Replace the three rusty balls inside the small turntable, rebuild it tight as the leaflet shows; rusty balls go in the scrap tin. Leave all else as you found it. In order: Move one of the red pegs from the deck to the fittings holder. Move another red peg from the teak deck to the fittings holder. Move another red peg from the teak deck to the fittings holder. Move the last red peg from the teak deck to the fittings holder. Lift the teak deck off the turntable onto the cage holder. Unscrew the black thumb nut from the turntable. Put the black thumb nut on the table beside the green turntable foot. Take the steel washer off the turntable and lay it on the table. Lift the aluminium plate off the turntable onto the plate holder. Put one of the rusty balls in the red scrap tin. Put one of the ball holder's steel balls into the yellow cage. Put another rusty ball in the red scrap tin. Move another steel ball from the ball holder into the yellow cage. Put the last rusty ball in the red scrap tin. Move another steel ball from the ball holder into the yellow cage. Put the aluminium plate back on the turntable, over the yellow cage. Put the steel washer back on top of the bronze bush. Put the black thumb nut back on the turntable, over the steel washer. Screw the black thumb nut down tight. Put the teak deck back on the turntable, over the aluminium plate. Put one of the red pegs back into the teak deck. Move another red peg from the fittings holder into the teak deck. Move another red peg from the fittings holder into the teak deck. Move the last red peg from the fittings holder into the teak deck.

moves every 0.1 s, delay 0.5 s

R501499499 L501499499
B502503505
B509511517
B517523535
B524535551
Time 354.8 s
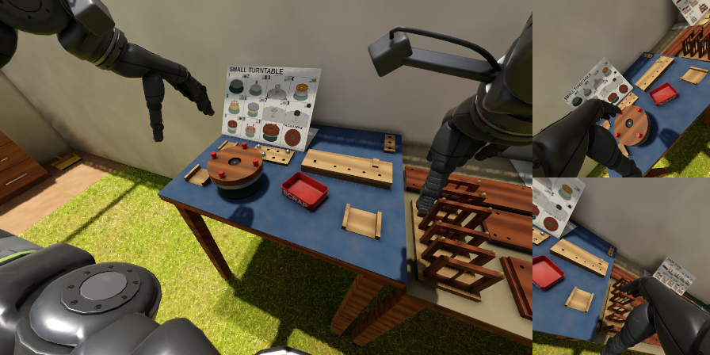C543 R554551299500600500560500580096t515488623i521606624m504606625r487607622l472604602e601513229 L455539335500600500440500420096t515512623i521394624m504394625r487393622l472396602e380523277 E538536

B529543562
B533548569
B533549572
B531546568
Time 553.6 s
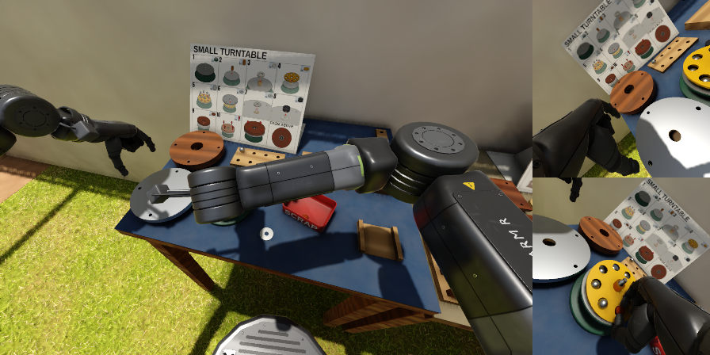C549 R477601315500600504499496600005t518532607i518560608m506544571r490540563l479540557e556550299 L411588341500600500462500407056t515502625i515405625m507457575r490459566l479461560e366549250 E506540

R516488500m500500497r500501498l500501498
R531494501
R546502502499499500500m500501498r499501499l500501499
R557506503e556502491
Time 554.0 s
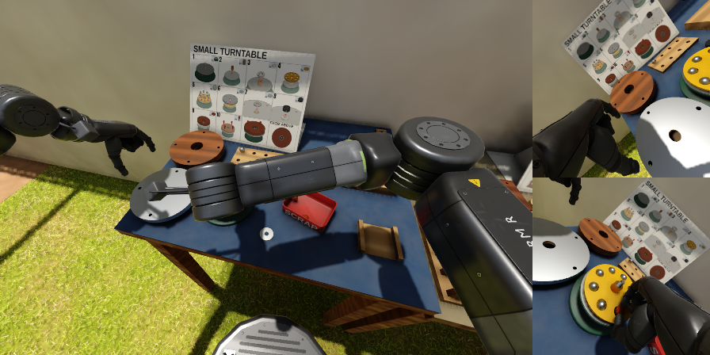C549 R477599315500600504499496600005t518532607i518561608m506544568r490540560l479540554e556548299 L411588341500600500462500407056t515502625i515405625m507457575r490459566l479461560e367548250 E506540

R563507503498499500500e563502485
R565507502m500501499r500501499l500501499e564502479
R563506502498499500500e562503474
R560506501e556503471
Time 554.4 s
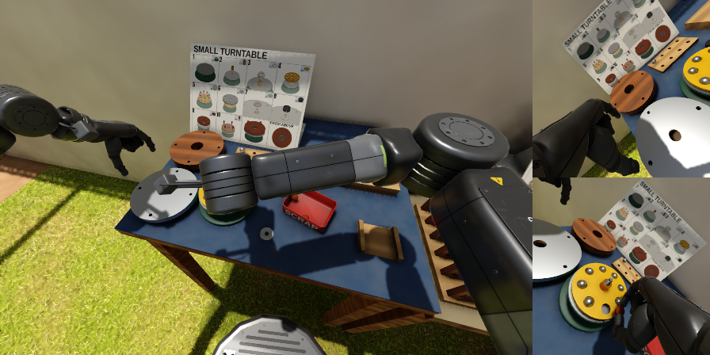C549 R484596316500600504499496600005t518532607i518560608m506544564r490541558l479541552e562547298 L411588341500600500462500407056t515502625i515405625m507457575r490459566l479461560e367548250 E506540

R550508502r500501499
R535510501499500500500
R520510500
hold
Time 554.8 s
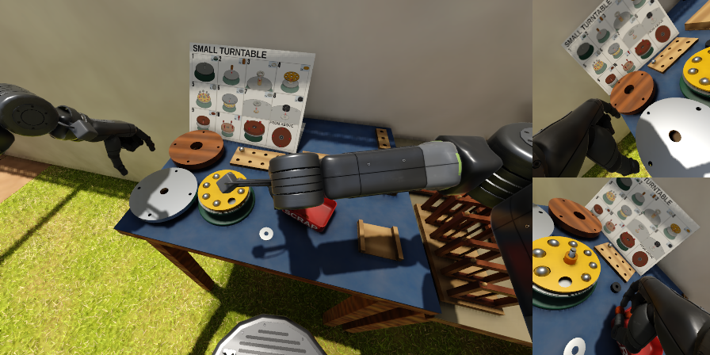C549 R507598317500600502497498600006t518532607i518561608m506545563r490542557l478542551e585548293 L411588341500600500462500407056t515502625i515405625m507457575r490459566l479461560e366549250 E506540

hold
R500500499
hold
R501500499
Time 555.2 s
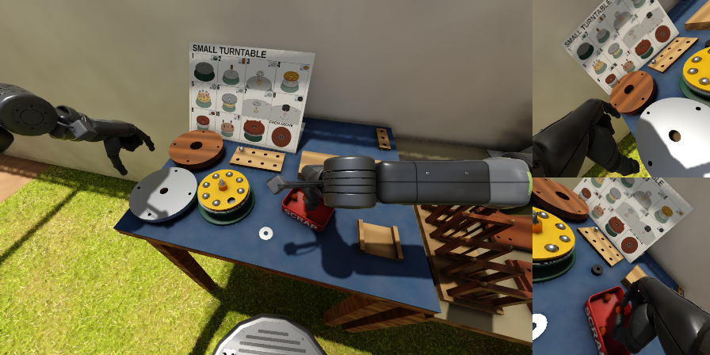C549 R524602318500600500497500600006t518532607i518561608m506546563r490542556l478542551e603549283 L411588341500600500462500407056t515502625i515405625m507457575r490459566l479461560e366548250 E506540

R501504499
R501509499
R501509499
hold
